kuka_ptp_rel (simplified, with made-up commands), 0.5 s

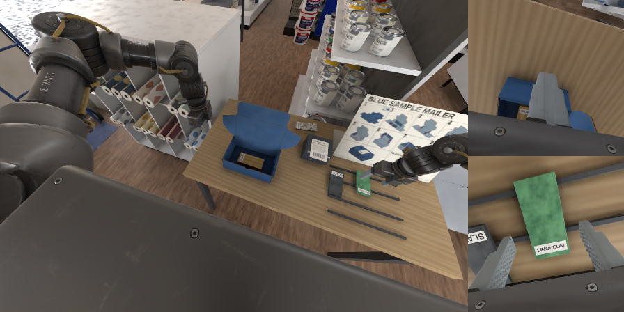R joints 80 54 -101 83 -63 -8 122, 551 -455 74, 14 0 -99, -5 -100 0, 75. L joints 97 40 -111 103 -71 4 62, 514 288 164, -1 -5 -100, 100 -1 0, 0. Torso joints 822. Base. Camera 116 21 684, 50 17 -85, 31 -95 0

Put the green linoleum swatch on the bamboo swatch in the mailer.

R: PTP_REL {A1 -4.88, A2 -2.67, A3 -0.36, A4 -5.70, A5 5.01, A6 -0.15, A7 -3.46}
L: PTP_REL {A1 0.01, A2 0.03, A3 0.00, A4 0.07, A5 0.00, A6 -0.02, A7 0.03}
L: GRIP(0.1)
